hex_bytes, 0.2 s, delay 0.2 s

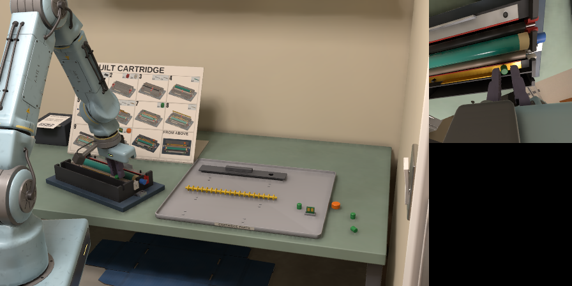R -280 674 1488, 10 98 14, 80 0 -60, 16. Base. Camera 1529, -1 37 93, 100 2 0

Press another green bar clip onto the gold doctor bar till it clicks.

923A267BC8047CC7E7B7F800800800
